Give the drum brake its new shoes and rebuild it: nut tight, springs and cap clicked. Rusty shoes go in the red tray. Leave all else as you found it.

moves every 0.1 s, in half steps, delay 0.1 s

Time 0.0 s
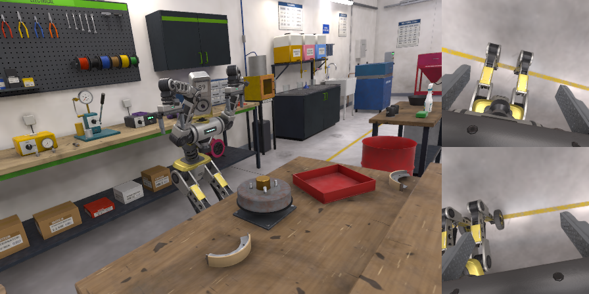C517 R437569561501600500434500425110e457533628 L517562638500600500434500425110e526533704

hold
R500496500 L500494500
R500482500e500482500 L500482500e500482500
R500466500e500464500 L500466500e500464500
R500454500e500456500 L500454500e500456500
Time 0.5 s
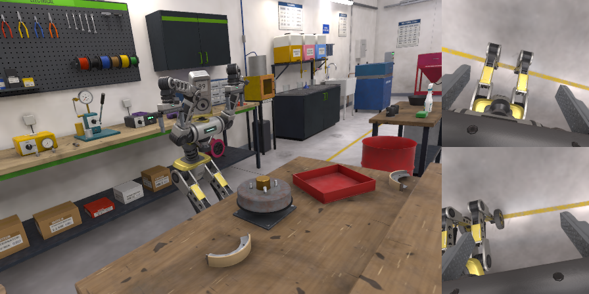C517 R437564561501600500434500425110e457529628 L517557638500600500434500425110e526529704

R500448500e498456498 L500448500e496458496
R500452500e498458498 L500452500e498458498
R498458500e500458500 L498458500e500458500
R500460500e500458500 L500460500e500458500
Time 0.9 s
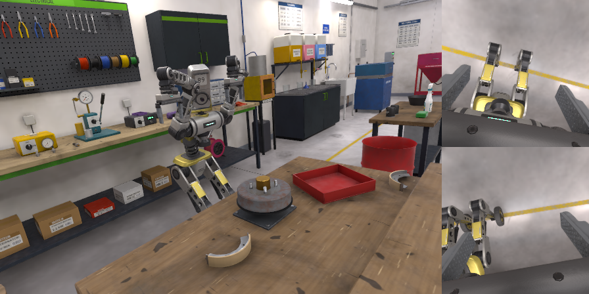C517 R437554561501600500434500425110e457520627 L517547638500600500434500425110e525520704

R500464500e502460502 L500466500e502460502
R500478500e504466502 L500478500e506464504
R500492500
hold
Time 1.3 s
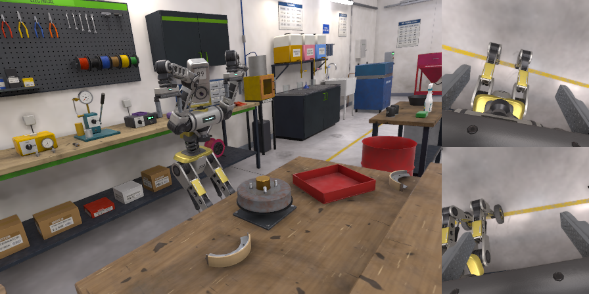C517 R437549561501600500434500425110e457513628 L517542638500600500434500425110e526513704

hold
hold
hold
B501500499
B503500493
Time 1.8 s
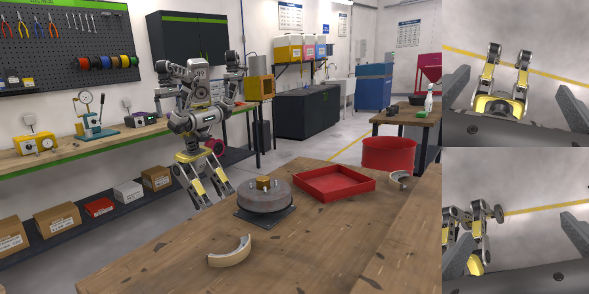C517 R437549561501600500434500425110e457513627 L517542638500600500434500425110e526513704

B508500483
B513500472
B517499463
L500500498 B521499454
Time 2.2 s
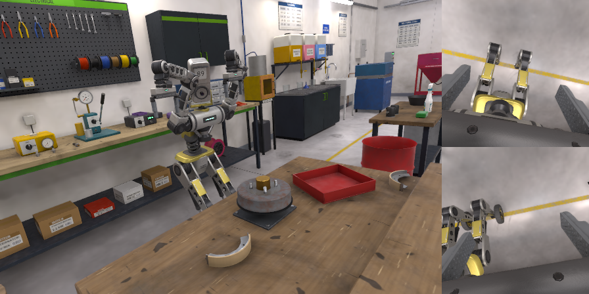C517 R431549559501600499428500430110e456513624 L516542629500600500429500430110e530513695

R498500500 B525499446
R498500500 B529499439
B531498433
L498500498 B533498429
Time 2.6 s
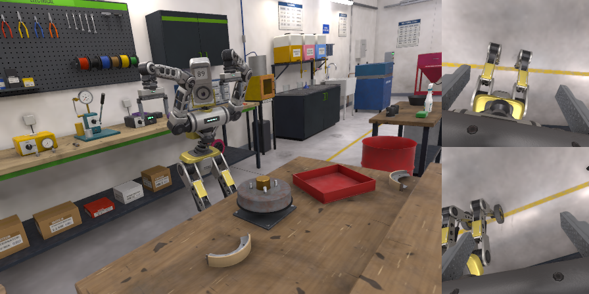C517 R415549556500600499417500445110e452513616 L512542610500600500417500444110e538513672

B535497425
B536497422
B536497421
R498500500 B536498421
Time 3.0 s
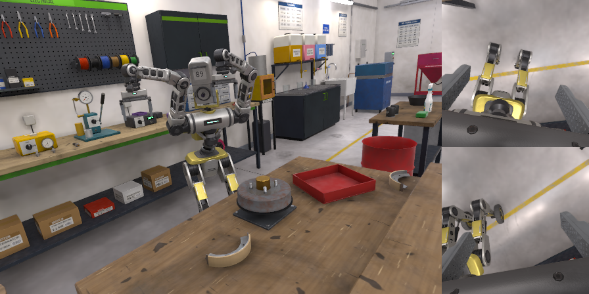C517 R394549557500600499406500466110e444513606 L500542586500600500406500465110e540513640

B536498423
B535498426
B532497430
B530498435
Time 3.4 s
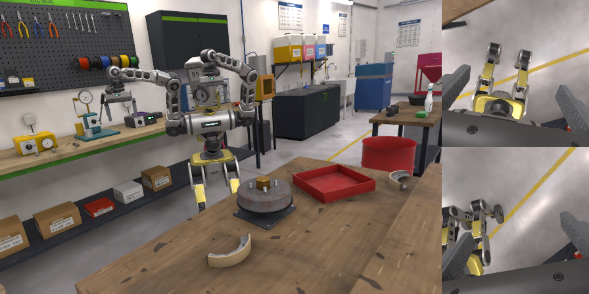C517 R375549563500600499401500488110e434513599 L485542567500600500401500487110e536513610

B527498442
R502500500 L502500500 B524499449
B519499457
B515500466
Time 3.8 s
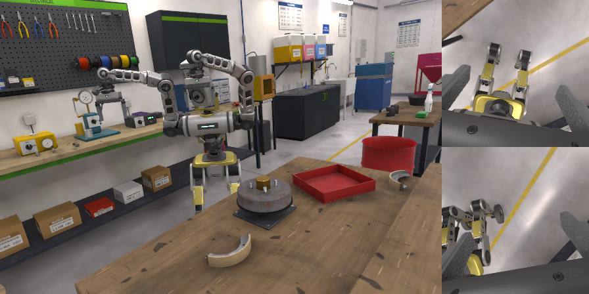C517 R362549569500600499400500504110e427513596 L472542556500600500400500504110e529513590

B511500476
R502500498 B507500486
L502500500 B504500497
B507500510
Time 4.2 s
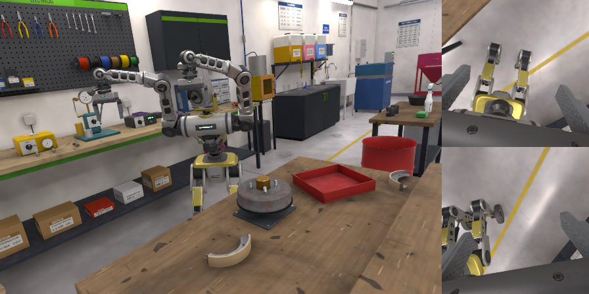C517 R359549571500600499400500509110e425513594 L467542552500600500400500508110e527513584

R502498500 B517500523
R502500494 L502500496 B529501537
L502502494 B540502549
B548503559
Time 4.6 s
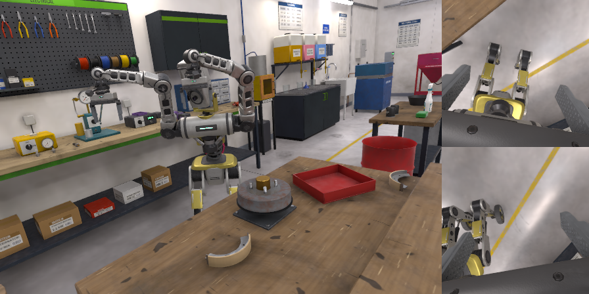C517 R366549548500600499400500498110e429513578 L476542541500600500400500498110e532513579

B553503567
R502500498 B556503571
L502500500 B557504573
B556504571
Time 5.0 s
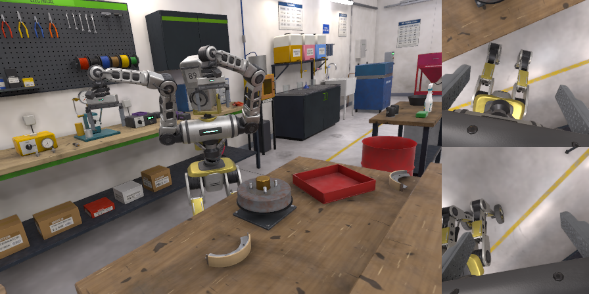C517 R388549502500600499403500477110e443513545 L497542519500600500403500477110e544513568

B553503567
B547503559
B539502550
B529501538
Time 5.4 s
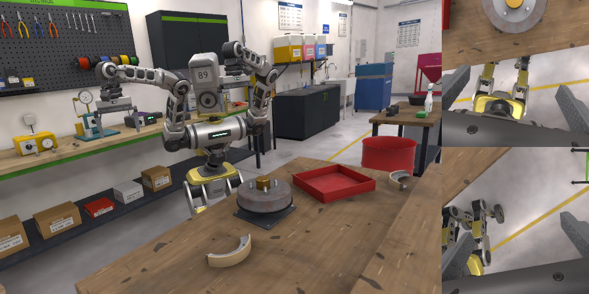C517 R415549467500600500409500459110e461513520 L520542504500600500409500459110e556513561

R496498504 B519501524
L496498502 B508500510
R496498504 L496498502
hold
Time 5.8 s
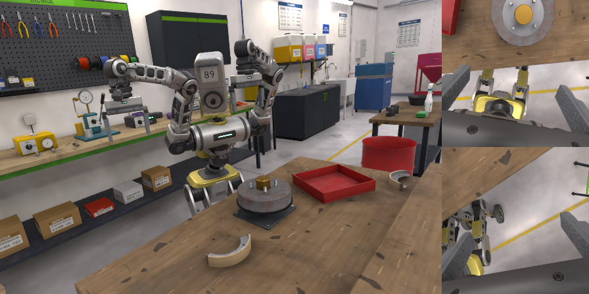C517 R422549460500600500410500455110e466513514 L525542501500600500411500455110e559513559

hold
L502502498
hold
hold
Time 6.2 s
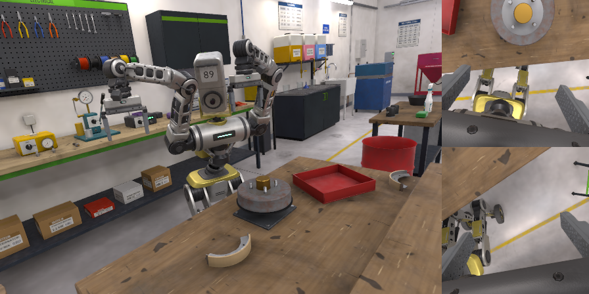C517 R422549460500600499410500456110e466513514 L525542501500600500411500455110e558513559

hold
R498500500
R494500500500502502500
R490502502500502504500
R484504502500502504500
R478504503500504506500e502506488
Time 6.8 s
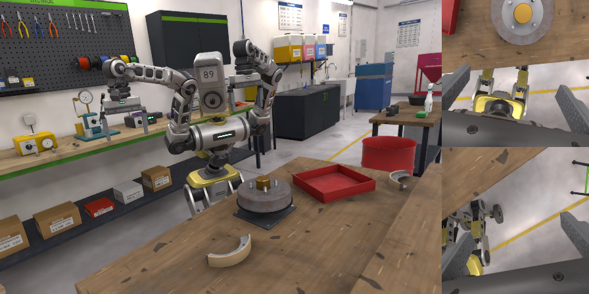C517 R420549460499600499410498456110e466513514 L525542501500600500411500455110e558513559

R470504505502506508500e506510484
R466502505502508512500e507510482
R460502509502508514500e505510482
R454502513502508516500e505512480
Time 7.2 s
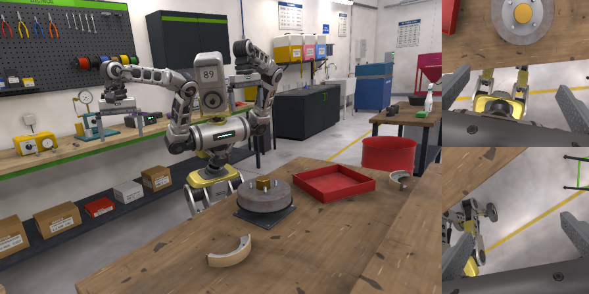C517 R412550462490599501408491462110e467515510 L525542501500600500411500455110e558513559

R450500515501510518500e507514478
R447496518503510520500e507516476
R443492524505510522500e507518474
R441488528505512524500e509520472
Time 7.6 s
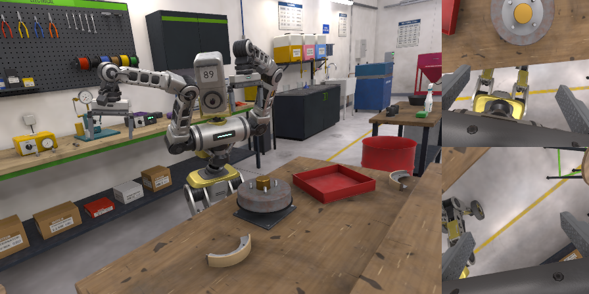C517 R402549465478597503408480467110e468519505 L525542501500600500411500455110e558513559

R441482532505512526500e509522470
R443476538507512530500e511526470
R445468544509512532500e511530470
R449458551511512534500e511532468
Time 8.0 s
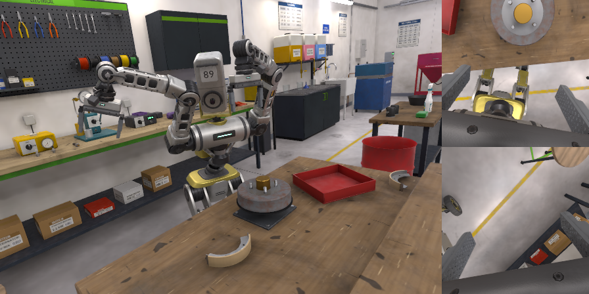C517 R389545473458590511411462474110e470524499 L525542501500600500411500455110e558513559

R454450555513512536500e511534468
R464440559515514538500e511536468
R474430561515514540500e511540466
R486420564519512543500e513544466
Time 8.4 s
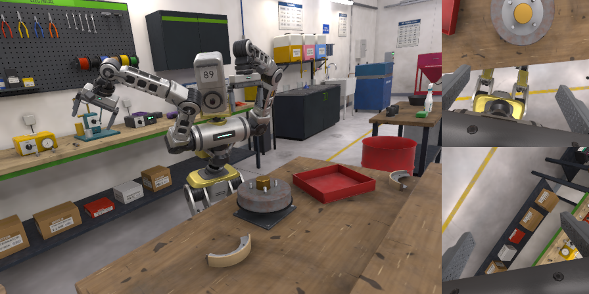C517 R380533485437574524423441478110e473532492 L525542501500600500411500455110e558513559

R502412564521514545500e513548468
R518406565521516547500e511550468
R534404571515520546500e507548470
R543408587503528550500e505542476
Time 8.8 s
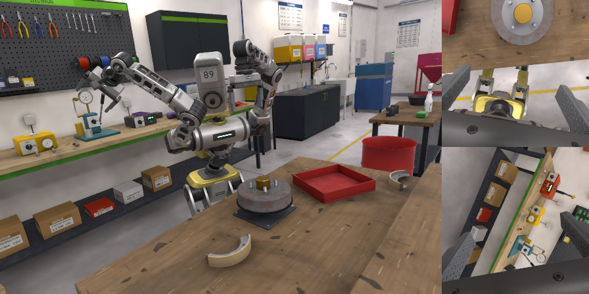C517 R381513500420544540444421476110e475542485 L525542501500600500411500455110e558513559

R551418614482536556500e501532482
R558434642460542563500e494520486
R567454662444544570500e490512488
R579474670436546576500e488508490
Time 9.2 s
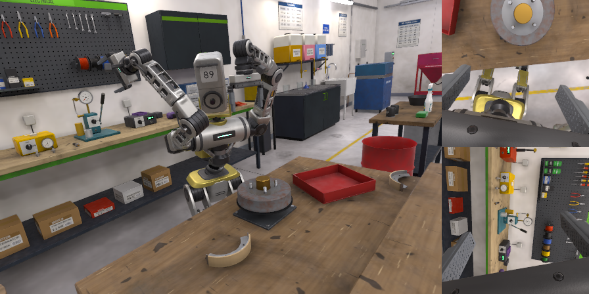C517 R393496527420519558481402505110e474547482 L525542501500600500411500455110e558513559

R593494669434544580500e486506490
R603510661436542584500e482506487
R594512645449538587500e464502483
R555490610482530574500e433496474
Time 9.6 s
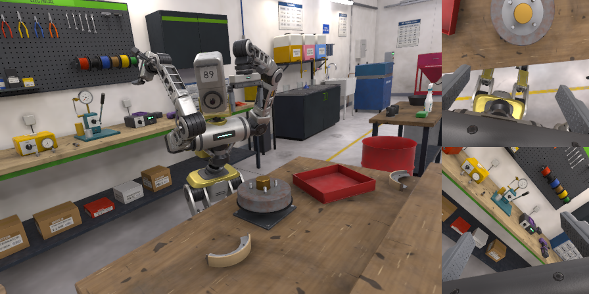C517 R414495563434506575546424546110e470547480 L525542501500600500411500455110e558513559

R514458566515526548500e411490473
R497442538533528527500e403490479
R501440528538532517500e402494483
R515448526536538515500e404496491
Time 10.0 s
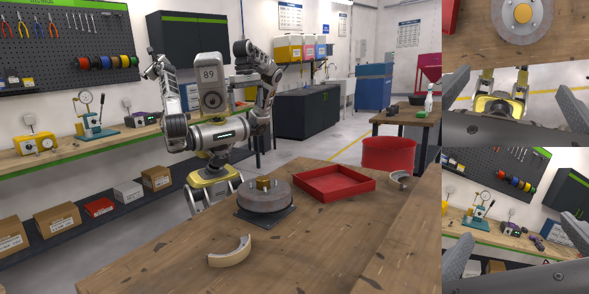C517 R418486577453476585577441525110e451545475 L525542501500600500411500455110e558513559

R529458525532546515500e406500497
R545470521528552517500e410502503
R558480518524556515500e414504507
R570486508518560515500e426504512
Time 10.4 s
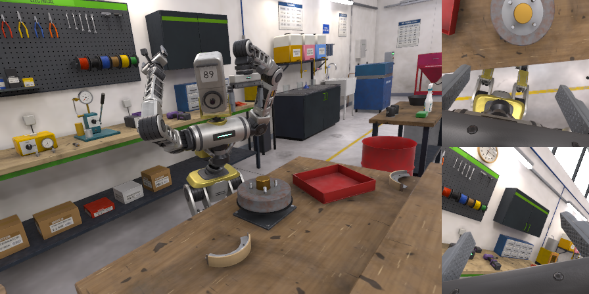C517 R426478582490452587585450483110e431546475 L525542501500600500411500455110e559513559

R576492496512560514500e446500514
R574494484506558514500e474494509
R571502482496554512500e498488506
R564512484486546512500e516484504
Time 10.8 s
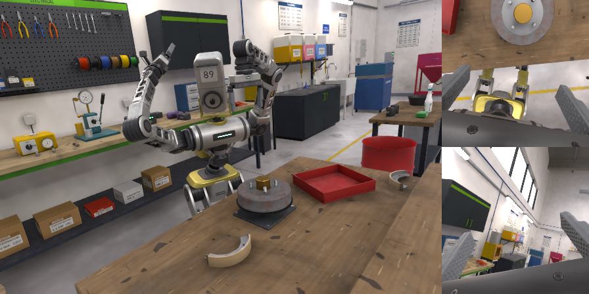C517 R442476581533448579573460444110e424545477 L525542501500600500411500455110e559513559

R556522486478540513500e526480505
R548536489468536513500
R540548491460530513500
R532558491454526513500
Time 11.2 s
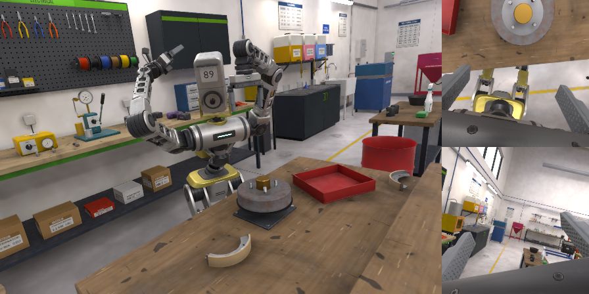C517 R454483578559468574558453434110e430541478 L525542501500600500411500455110e558513559

R522564493450520513500
R512568492446514510500
R504570490444508510500e522484509
R496572486442502508500e520486509
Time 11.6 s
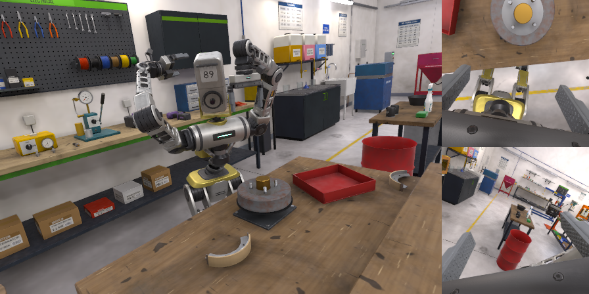C517 R458497576570502572555434449110e436537480 L525542501500600500411500455110e558513559

R489568482442496506500e522486507
R485564480444492506500e522486509
R481560477446490506500e520486509
R479554475448486504500e518486511
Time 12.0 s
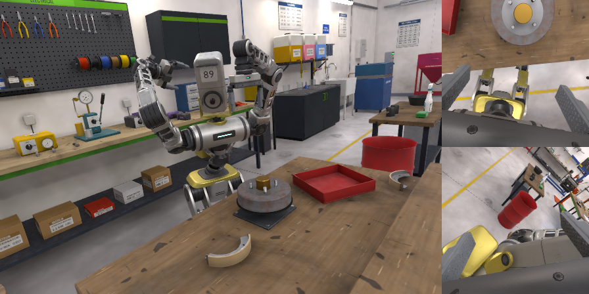C517 R455512572566536566560421483110e441534482 L525542501500600500411500455110e558513559

R477548473450484503500e516488508
R477542471454484503500e516490508
R477536471458484503500e514490508
R481532471462482503500e512492506
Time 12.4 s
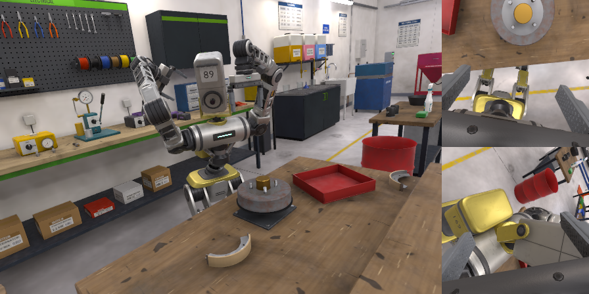C517 R450522566558560556561423520110e444532483 L525542501500600500411500455110e558513559

R483526473466482503500e512492506
R483520475470484503500e510492506
R485516478474486501500e508494506
R489514480478488501500e506496504
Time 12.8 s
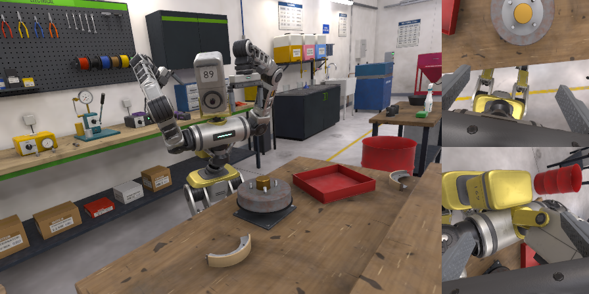C517 R446527560550574546558432546110e446530484 L525542501500600500411500455110e558513559

R492510484484492502500
R494506490488494502500
R496504494492496500500
hold
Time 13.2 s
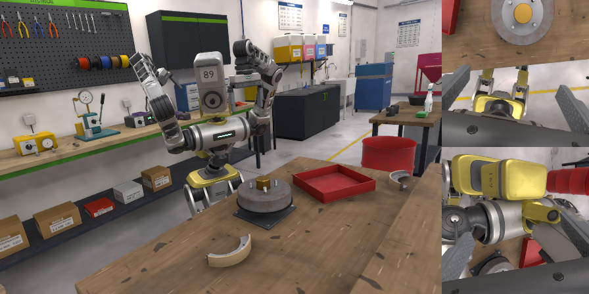C517 R444529557547579540554439557110e447530485 L525542501500600500411500455110e558513559

hold
hold
R502498502502500500500
R508490504508502498500
R518472509518508497500
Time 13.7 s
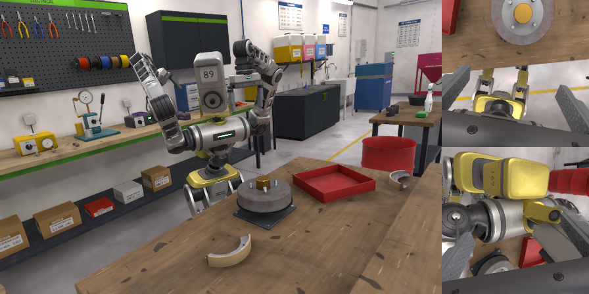C517 R444529557547578541554438557110e447530485 L525542501500600500411500455110e558513559

R532452513530514493500e482510491
R548432513542520489500e476514487
R562410504553524484500e476518485
R574388486559528478500e474520483
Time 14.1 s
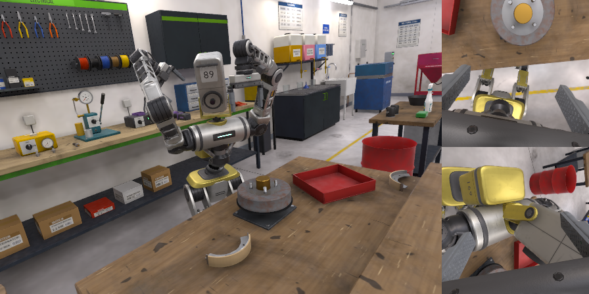C517 R453517560557563553555423532110e443532483 L525542501500600500411500455110e558513559

R583370460565534472500e468524483
R588356429569540466500e464528483
R587346391571546460500e462530483
R580350356567550456500e460530485
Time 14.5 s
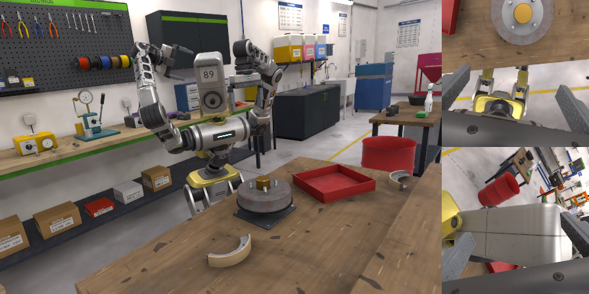C517 R471488548581520555538410477110e436538479 L525542501500600500411500455110e558513559

R565378386561544456500e466524489
R549412449555530458500e476514495
R534432499545514457500e482506499
R519446521535502459500e484504500
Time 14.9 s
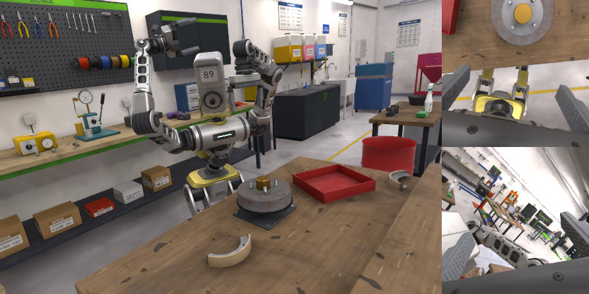C517 R485463530592473529499426433110e431541478 L525542501500600500411500455110e558513559

R509462534523492461500e486504500
R503478546513484464500e488506500
R498490552507480470500e490506500
R496502554501478478500e490504500
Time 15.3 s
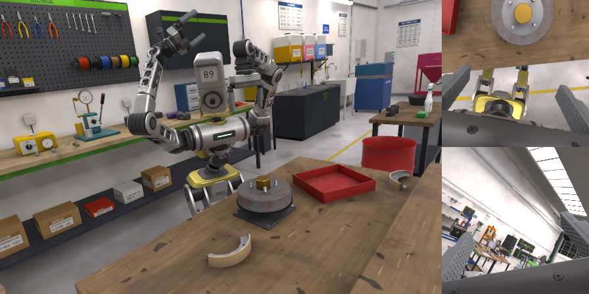C517 R487456537578445528486440421110e428542478 L525542501500600500411500455110e558513559

R494510552496480484500e492502500
R495514542494482490500e494502500
R497514532494486494500e494504500
R499510520496490496500e496502500
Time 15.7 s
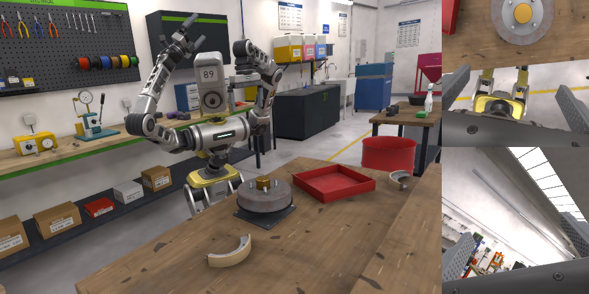C517 R486458548567437540491439421110e427542478 L525542501500600500411500455110e559513559

R500504510e498500500
R500502502
hold
hold
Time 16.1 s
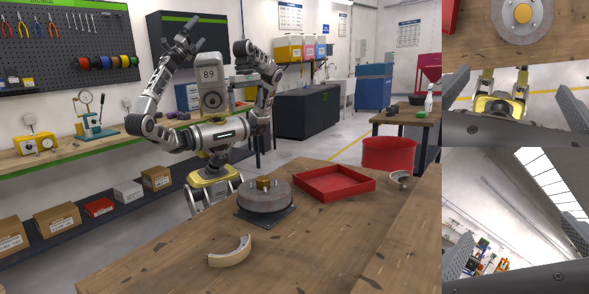C517 R486459549565437543492439421110e426542478 L525542501500600500411500455110e559513559

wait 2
R500498494500500498500
R498494488500500496500
R499492482500502492500e494508498
R499492474500502490500e490512498
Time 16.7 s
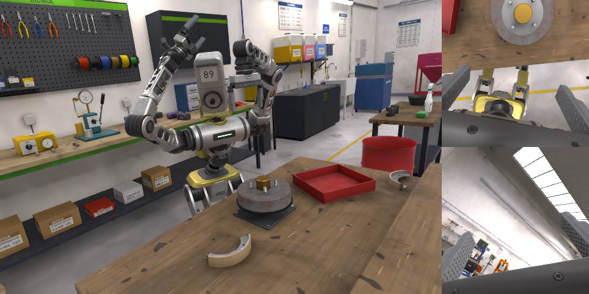C517 R486458547563435542490439421110e426543478 L525542501500600500411500455110e559513559

R499494468500502488500e490516494
R499496462498502488500e490520492
R499500460494504486500e486522494
R503504456492506486500e484526494
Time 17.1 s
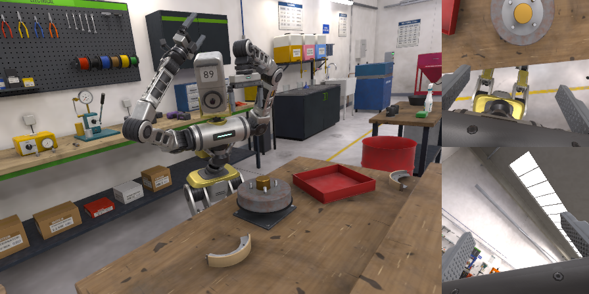C517 R485457539557430542482439423110e423548476 L525542501500600500411500455110e558513559

R507512454490506488500e484528494
R513524452486506492500e482530493
R519536451482508495500e480534493
R526550449480510499500e478538493
